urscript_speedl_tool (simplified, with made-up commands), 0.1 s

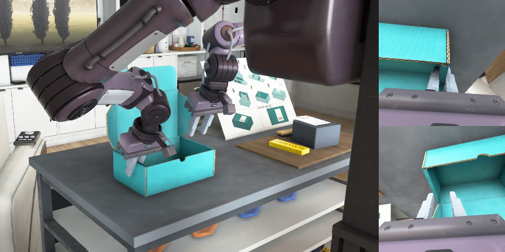R 30 332 1146, -26 89 37, -83 0 -56, 32. L -136 410 1033, -29 89 35, -76 0 -65, 9. Base. Camera 462, 1 27 96, 100 -2 0

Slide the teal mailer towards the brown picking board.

right: speedl(in_tool([0.000, 0.000, 0.000, 0.00, 0.00, 0.00]), a=5)
right: rq_move(180)
left: speedl(in_tool([0.059, -0.102, -0.031, -0.18, 0.00, -0.38]), a=5)
left: rq_move(240)
set_base([0.000, 0.000, 0.00])
